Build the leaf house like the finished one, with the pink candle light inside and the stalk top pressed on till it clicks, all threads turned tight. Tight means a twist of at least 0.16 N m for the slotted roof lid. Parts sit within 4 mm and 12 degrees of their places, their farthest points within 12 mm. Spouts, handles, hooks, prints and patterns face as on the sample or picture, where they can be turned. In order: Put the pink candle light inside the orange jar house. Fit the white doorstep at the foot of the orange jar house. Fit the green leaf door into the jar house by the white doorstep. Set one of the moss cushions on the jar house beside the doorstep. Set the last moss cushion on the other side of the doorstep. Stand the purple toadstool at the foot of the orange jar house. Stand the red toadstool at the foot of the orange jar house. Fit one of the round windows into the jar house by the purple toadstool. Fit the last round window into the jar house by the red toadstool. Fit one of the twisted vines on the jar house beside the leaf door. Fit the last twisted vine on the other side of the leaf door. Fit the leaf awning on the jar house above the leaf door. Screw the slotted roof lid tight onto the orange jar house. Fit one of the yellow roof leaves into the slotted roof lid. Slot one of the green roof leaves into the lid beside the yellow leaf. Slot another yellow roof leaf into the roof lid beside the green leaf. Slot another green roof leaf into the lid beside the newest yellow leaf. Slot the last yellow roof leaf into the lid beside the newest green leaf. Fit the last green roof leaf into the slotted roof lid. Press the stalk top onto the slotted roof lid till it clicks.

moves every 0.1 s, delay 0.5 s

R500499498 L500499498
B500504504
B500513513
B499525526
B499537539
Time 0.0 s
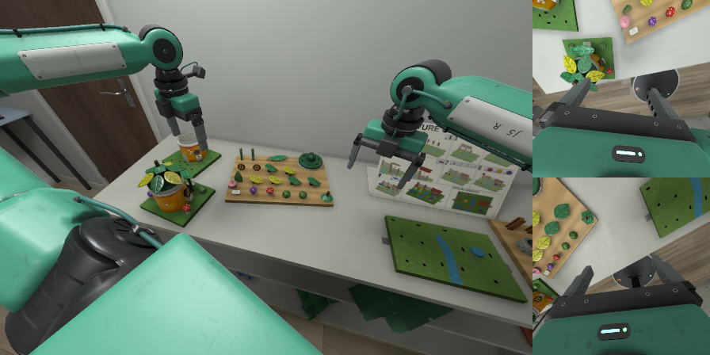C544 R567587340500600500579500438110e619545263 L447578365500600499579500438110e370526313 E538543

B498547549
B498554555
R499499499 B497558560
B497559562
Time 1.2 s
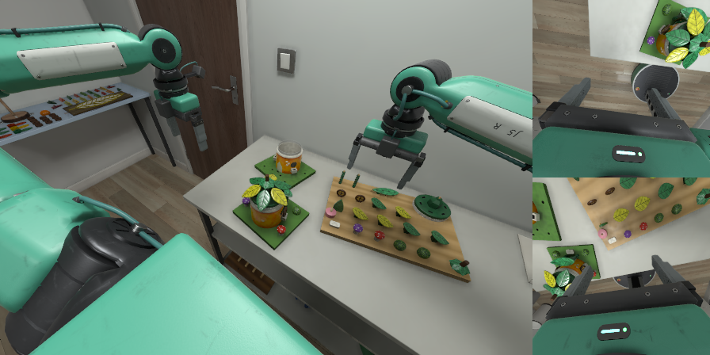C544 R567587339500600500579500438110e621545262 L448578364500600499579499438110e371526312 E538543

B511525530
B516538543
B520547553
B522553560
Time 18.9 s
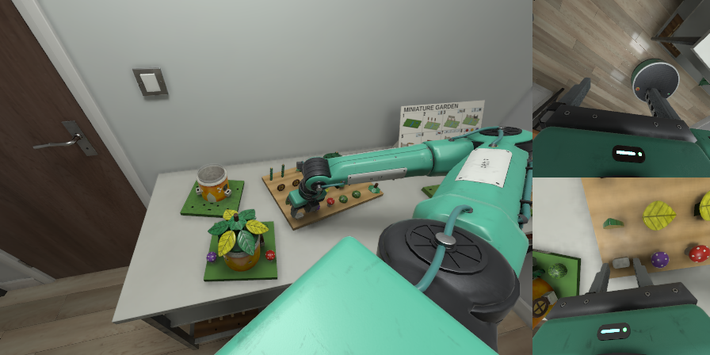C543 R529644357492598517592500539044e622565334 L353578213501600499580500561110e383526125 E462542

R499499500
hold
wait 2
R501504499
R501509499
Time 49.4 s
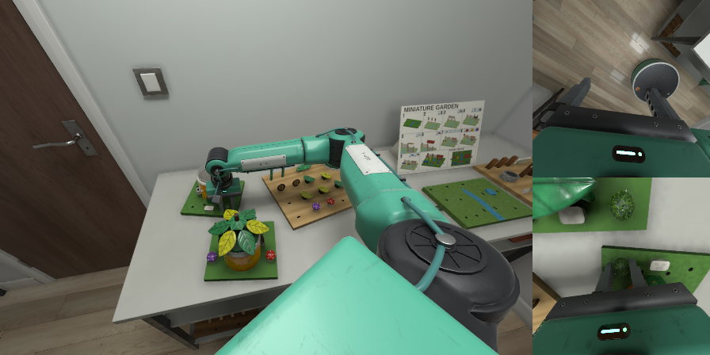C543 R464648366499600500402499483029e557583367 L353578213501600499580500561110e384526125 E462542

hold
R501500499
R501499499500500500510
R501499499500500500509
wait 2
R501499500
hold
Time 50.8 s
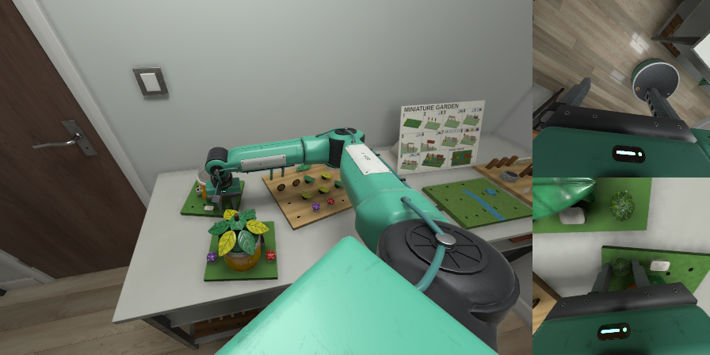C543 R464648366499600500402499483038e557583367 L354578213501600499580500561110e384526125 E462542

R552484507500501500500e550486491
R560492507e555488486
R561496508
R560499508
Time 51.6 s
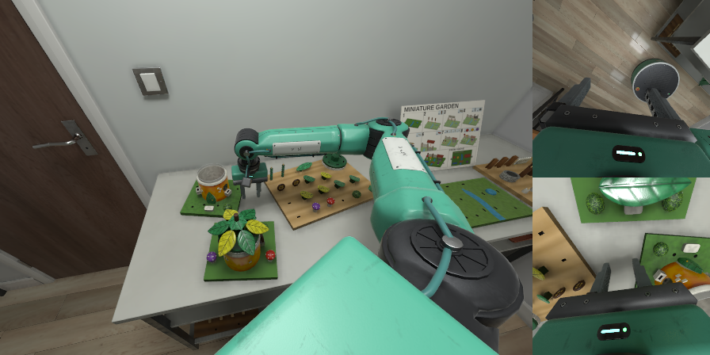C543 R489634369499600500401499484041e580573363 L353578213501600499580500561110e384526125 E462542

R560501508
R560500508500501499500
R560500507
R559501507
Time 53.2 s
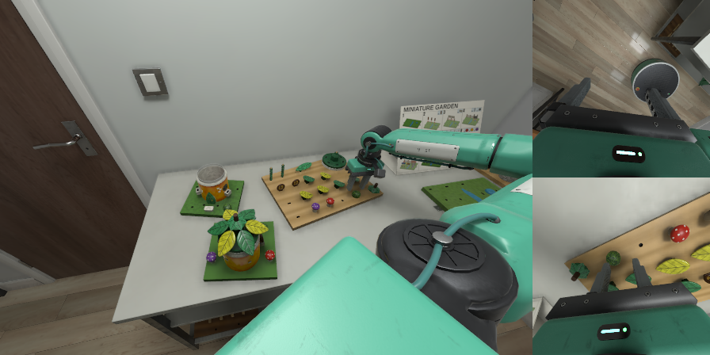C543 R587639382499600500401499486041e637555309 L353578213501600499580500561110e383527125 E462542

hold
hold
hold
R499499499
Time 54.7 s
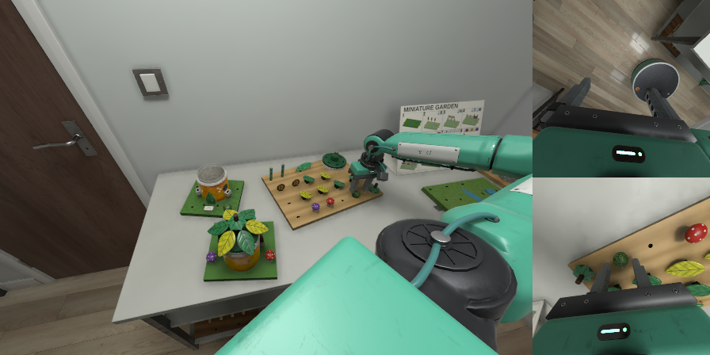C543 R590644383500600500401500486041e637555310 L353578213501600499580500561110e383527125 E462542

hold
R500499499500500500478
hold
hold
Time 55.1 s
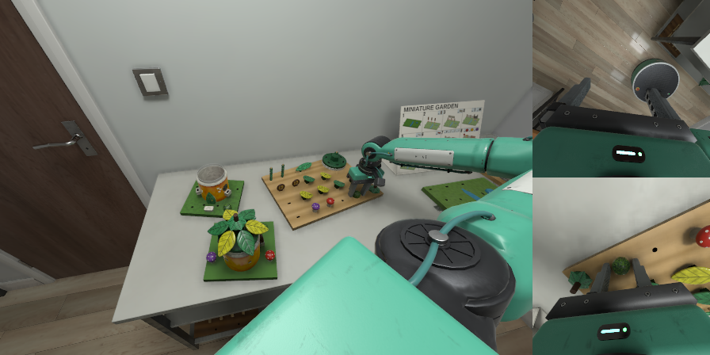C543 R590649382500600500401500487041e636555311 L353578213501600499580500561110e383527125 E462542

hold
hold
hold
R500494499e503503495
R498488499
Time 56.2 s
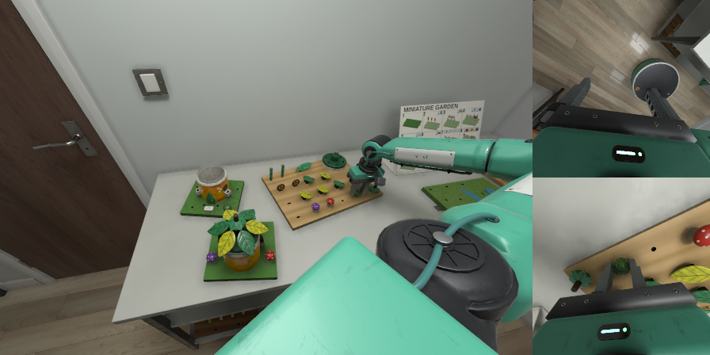C543 R589646382500600500401500487030e637556310 L353578213501600499580500561110e383527125 E462542

R440485494
R440486494500502501500
R440486493500503501500
R440486493500503500500
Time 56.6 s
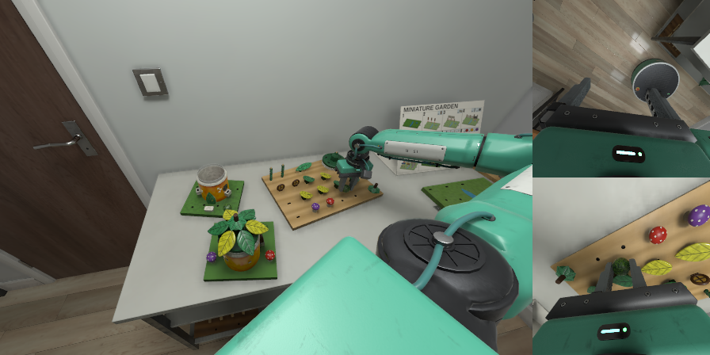C543 R573638381500600500401500489030e634557316 L353579213501600499580500561110e383527125 E462542

R440486494500502500500
R440486494500502500500e458508538
R441486494500502501500
R440485494500502501500
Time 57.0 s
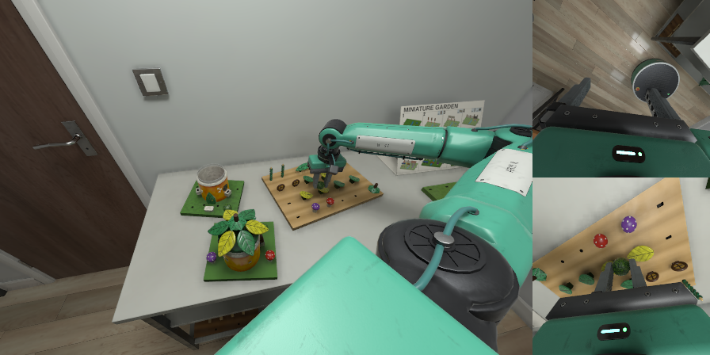C543 R543631379499600500400499493030e622564335 L353578213501600499580500561110e383527125 E462542

R440486494500503500500
R440486494500503500500
R441486494500502501500e444500523
R441485494500502501500e443496519
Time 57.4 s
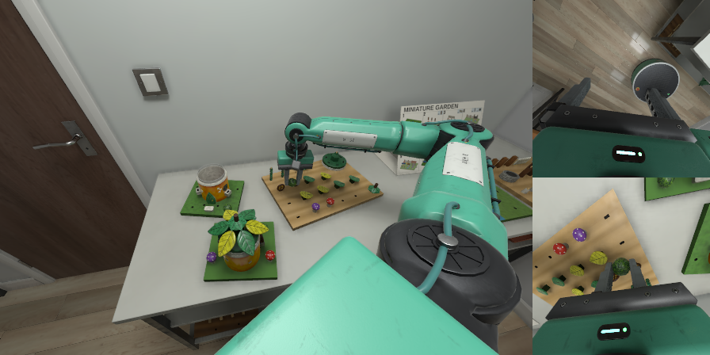C543 R520626377500600500400500496030e608567347 L353578213501600499580500561110e383527125 E462542

R441485494501502501500e440496516 Le499500501
R440487494501502501500e438496512
R440489494500503500500
R442492494500503500500
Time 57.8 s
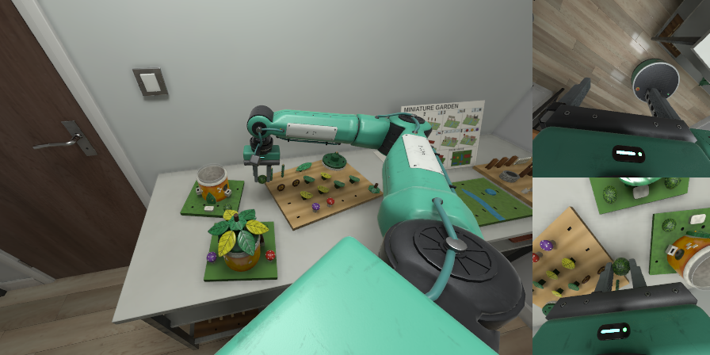C543 R493620374500600500400500501030e585570361 L353578213501600499580500561110e384526125 E462542

R445503494500502501500
R450514495500502501500
R459527496
R468537498501501501500
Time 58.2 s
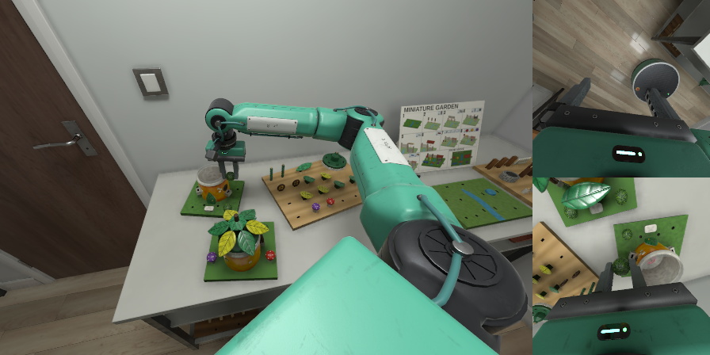C543 R463613372499600500400499504030e553567369 L353578213501600499580500561110e384526125 E462542

R479543499
R489544499
R496540499
R499532500
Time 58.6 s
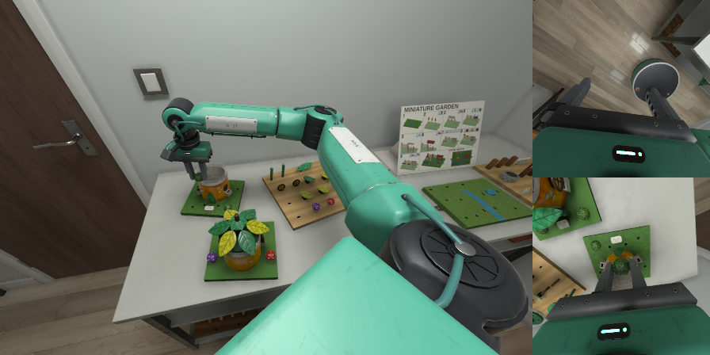C543 R439616370500600499400500508030e531570368 L354578213501600499580500561110e384526125 E462542

R500522500
R501514500
hold
R502501500
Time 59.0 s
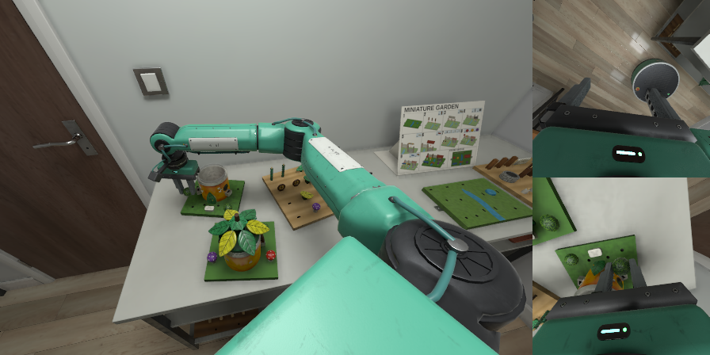C543 R430634369499600500400499509030e524579366 L354578213501600499580500561110e384526125 E462542

hold
R502499500500501500500
hold
hold
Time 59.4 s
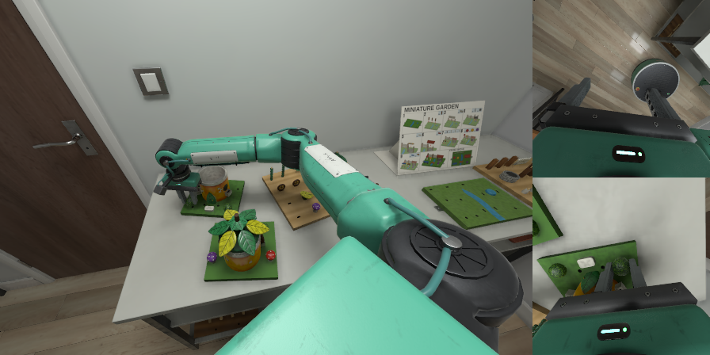C543 R429643369499600500400499508030e523582365 L354578213501600499580500561110e384526125 E462542

R501499499
hold
R502499499
hold
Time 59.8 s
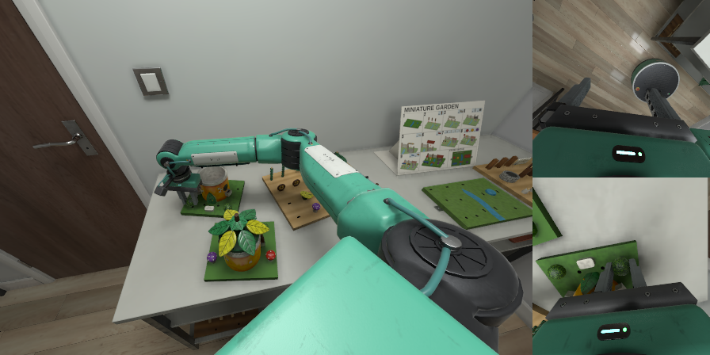C543 R430644369499600500400499509030e524582365 L354578213501600499580500561110e384526125 E462542

hold
hold
hold
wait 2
R502500499
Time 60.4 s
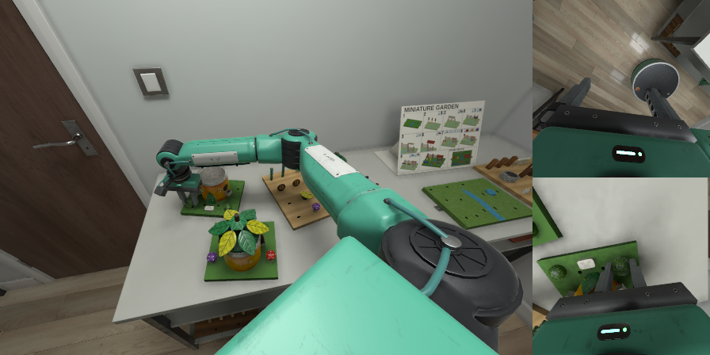C543 R430644369499600500400499509030e524582365 L354578213501600499580500561110e384526125 E462542

R502501499
R501503499499500500500
R501504500
R501504500500500500500
R501504500
R501504499
R501503499
R501504500
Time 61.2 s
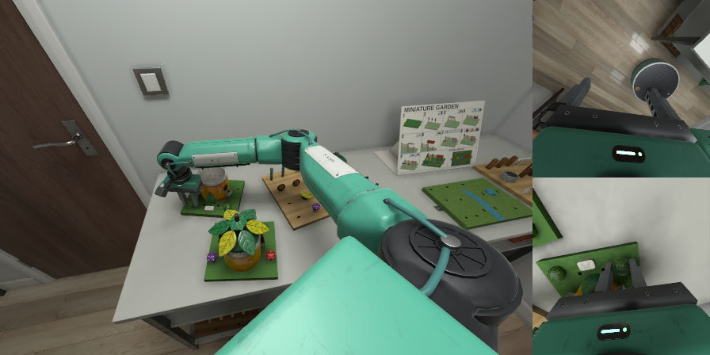C543 R430645369499600499400499509030e524583365 L354578213501600499580500561110e384526125 E462542

R501505500
R501505500
R501505500
R501505500
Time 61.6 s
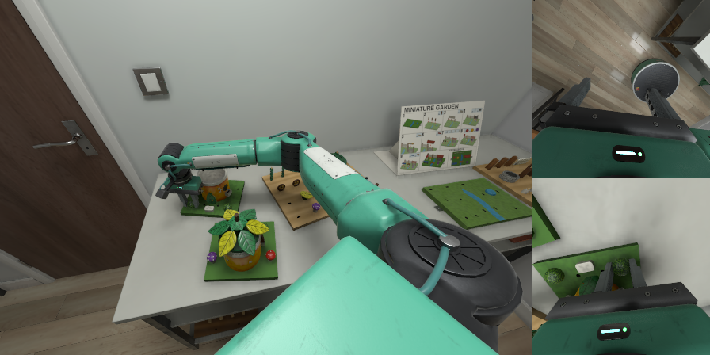C543 R430647369499600500400499509030e523584365 L354578213501600499580500561110e384526125 E462542

hold
hold
R501503500
R501501500
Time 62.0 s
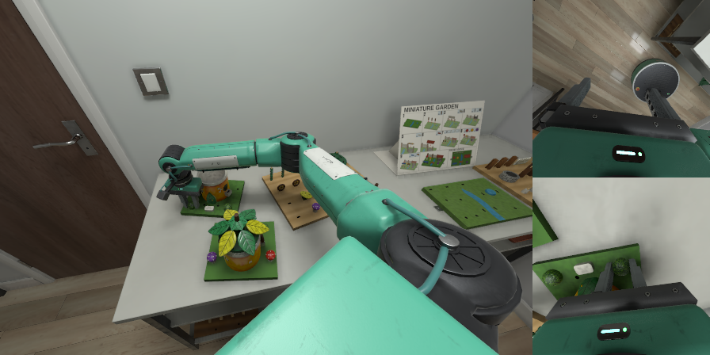C543 R430648369499600500400499509030e523584365 L354578213501600499580500561110e384526125 E462542

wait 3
R501500500
R501499500500500500510
R501499500500500500508
hold
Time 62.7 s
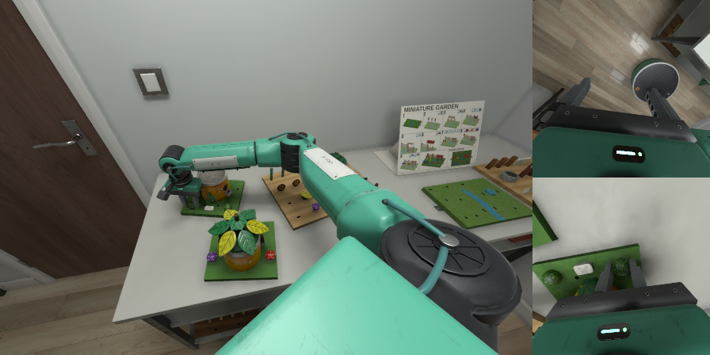C543 R430648369499600500400499509030e523584365 L354578213501600499580500561110e384526125 E462542

hold
hold
hold
hold
hold
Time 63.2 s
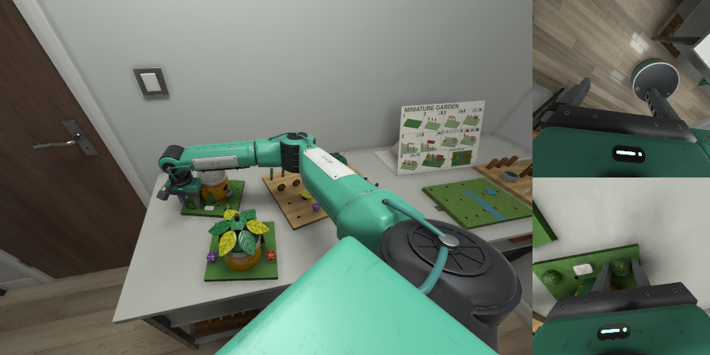C543 R430648369499600500400500509038e523584365 L354578213501600499580500561110e384526125 E462542

R502499500
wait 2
R501499500
hold
R501498500
R501492500
R502483500
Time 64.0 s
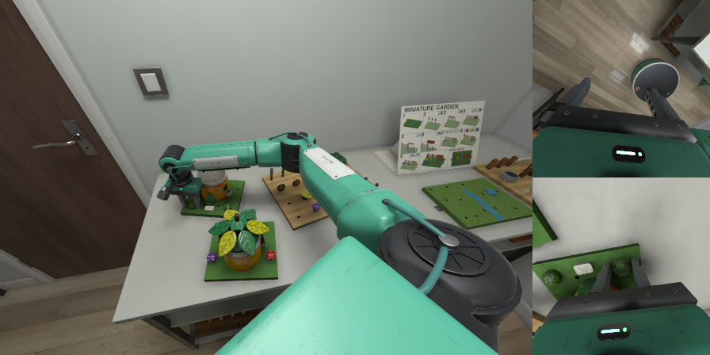C543 R430648369499600500400499509038e523584365 L354578213501600499580500561110e384526125 E462542

R503471499
R507461499
R518455499501500500500
R531455499502501500500
R545465499503501500500
R555478498503501499500e549487506
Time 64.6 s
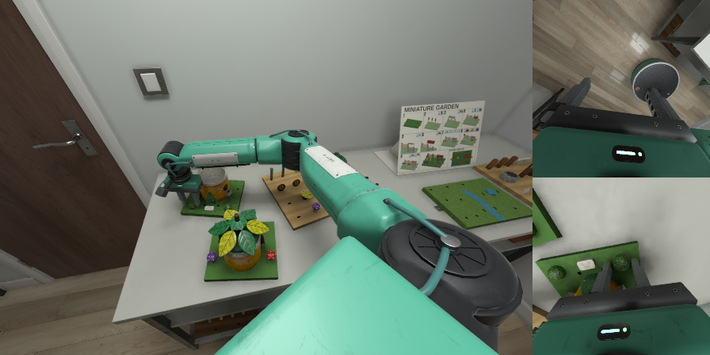C543 R430643369499600500400499509038e524583365 L354578213501600499580500561110e384526125 E462542

R560491498503501499500e556490503
R561500498503501499500e557496499
R562504498503501499500
R562506498503501499500
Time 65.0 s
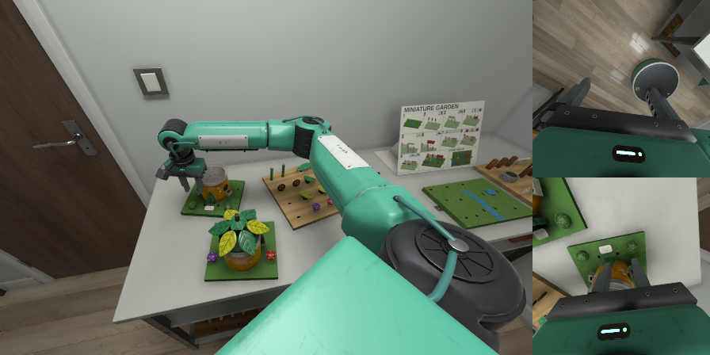C543 R443623368499600503401499510038e537573369 L354578213501600499580500561110e384526125 E462542

R561508497504501499500
R561508497504501499500
R561508498503501499500
R560507498503501499500
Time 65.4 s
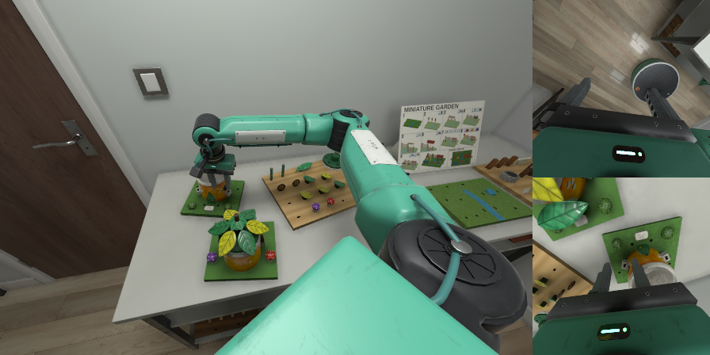C543 R468622367500600508401499512038e562570368 L354578213501600499580500561110e384526125 E462542

R561507497503501499500
R560507497504501499500
R558508497504501499500
R556508497503501499500
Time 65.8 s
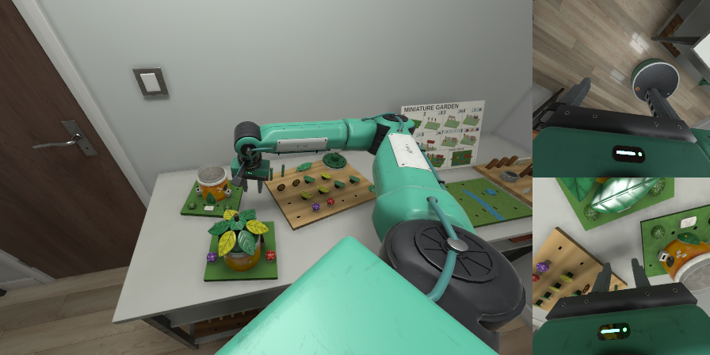C543 R495625366501599514401499513038e588570360 L353578213501600499580500561110e384526125 E462542

R552509498503501499500
R547510498503501500500
R538510498502501500500
R529511498
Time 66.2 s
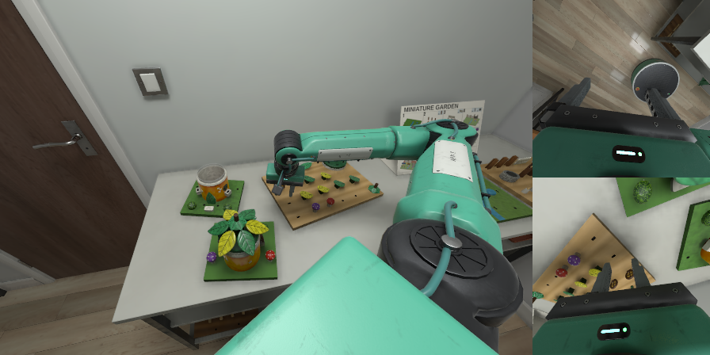C543 R521629365502598520401499514038e612567345 L353578213501600499580500561110e383526125 E462542

R516510499501500499500
R506509500
hold
hold
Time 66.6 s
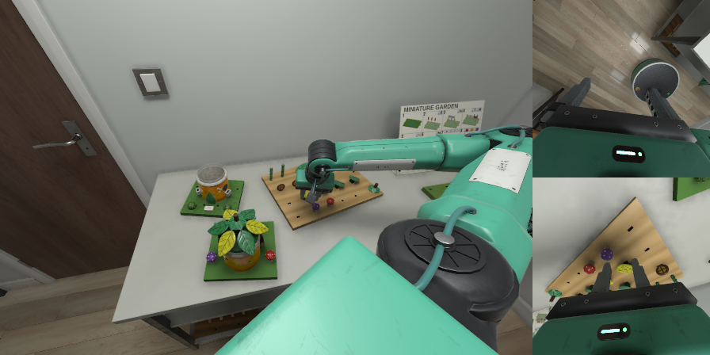C543 R541633365503597524401499516038e627561327 L353578213501600499580500561110e383526125 E462542

hold
hold
hold
R500500499
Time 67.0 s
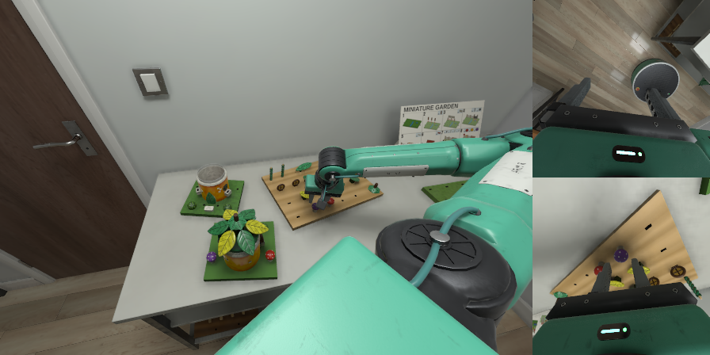C543 R545637365504597525401500516038e629560324 L353578213501600499580500561110e383526125 E462542

hold
hold
R500499499
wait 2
R501504499
R501509499
R501513499
R500515499500501501500
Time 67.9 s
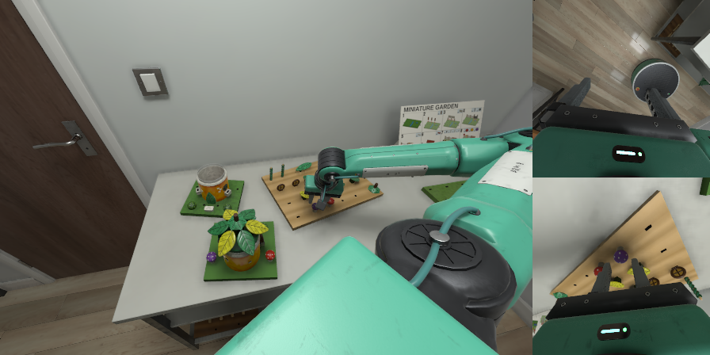C543 R545637364504597525401500516038e629560325 L353578213501600499580500561110e383526125 E462542

R501512499
R501507499500500500500
hold
R500500499
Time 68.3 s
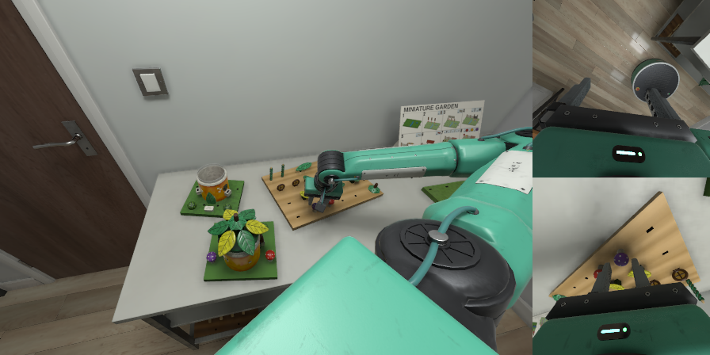C543 R545641364504597524401500516038e629561326 L353578213501600499580500561110e383526125 E462542

R500500499500500500480
hold
hold
hold
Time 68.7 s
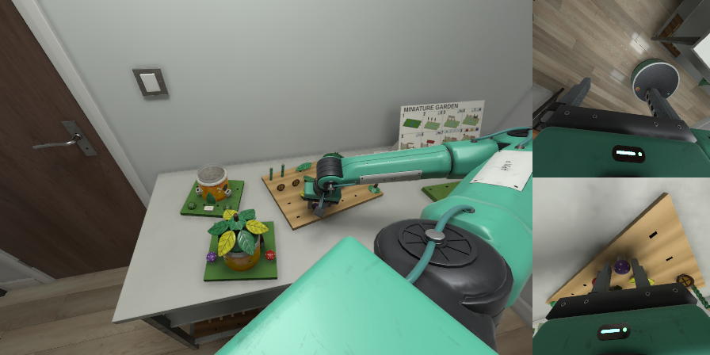C543 R545645364504597524401500516038e628561327 L353578213501600499580500561110e383526125 E462542

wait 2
R501494500
R499488500500499500500
R493480502500495500500
R485476506500490500500
R470478512500481500500
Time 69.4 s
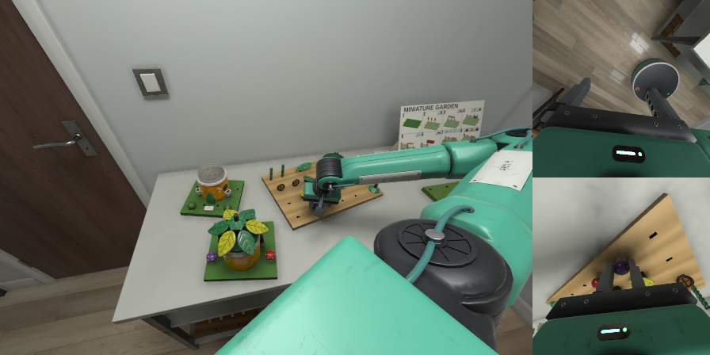C543 R545645364504597524401500516027e628561327 L353578213501600499580500561110e383526125 E462542

R455483517500473500500
R448488519500469500500
R447492519500467501500e468510534
R448495519500467501500e465506533
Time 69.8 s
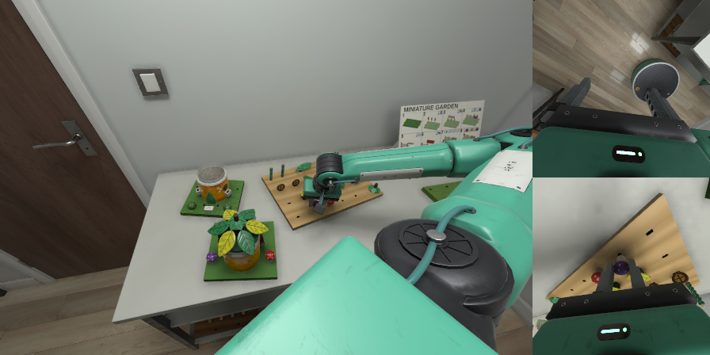C543 R543639365502597525401500511027e627561327 L353578213501600499580500561110e383526125 E462542

R447496519501467501500
R448497518501467501500
R448498518500467501500
R448500518500467500500
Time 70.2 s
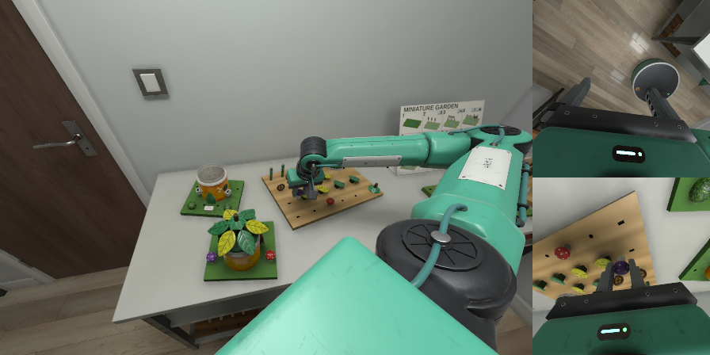C543 R526633372494597523403500476027e619565338 L353578213501600499580500561110e383526125 E462542

R449502518501467500500
R452506517501469501500
R458510515500472501500
R468514511500479501500
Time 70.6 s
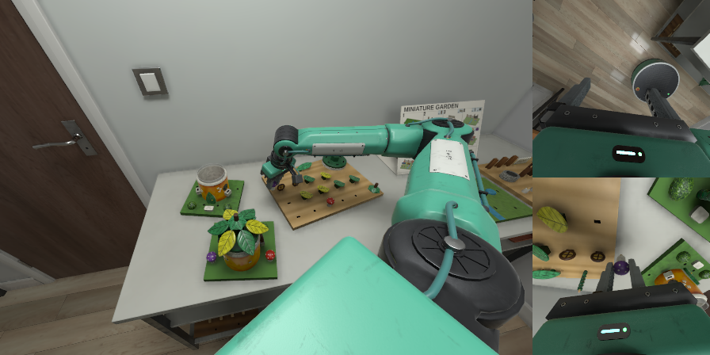C543 R500631381482597517431500427027e598569355 L353578213501600499580500561110e383526125 E462542

R479517507501486501500
R491515503501492500500
R499511500
hold
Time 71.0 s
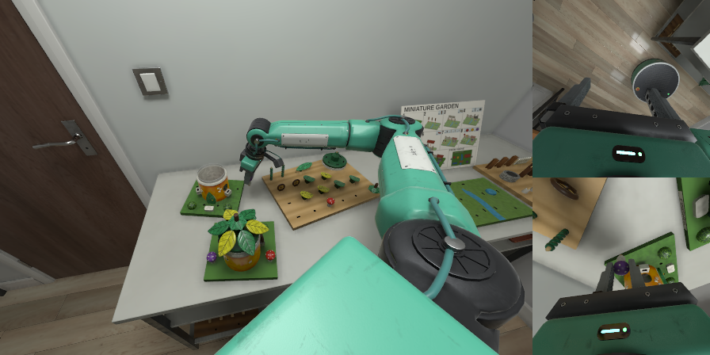C543 R478633389476597506473500404027e579573363 L353578213501600499580500561110e384526125 E462542

R501501500
R501499500
hold
hold
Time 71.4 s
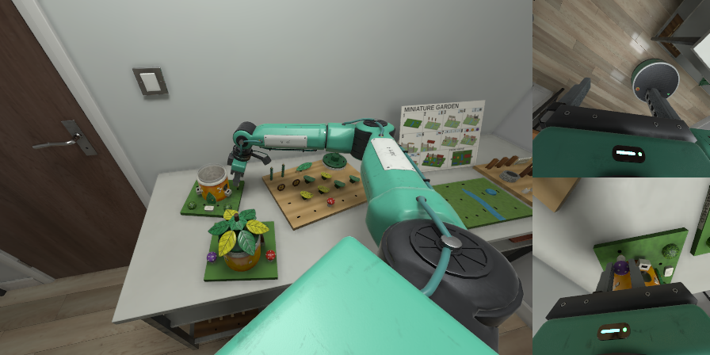C543 R469640392476597502492500400027e572576365 L354578213501600499580500561110e384526125 E462542

hold
hold
hold
hold
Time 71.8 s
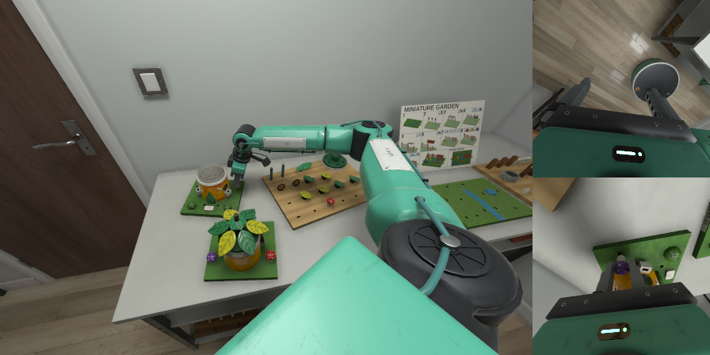C543 R470641392476597502492500400027e572576365 L353578213501600499580500561110e384526125 E462542

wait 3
R502500500
R502501501501501501500
Re501497500
R501501500
R500502499
R500504499
R501504500
R501504500
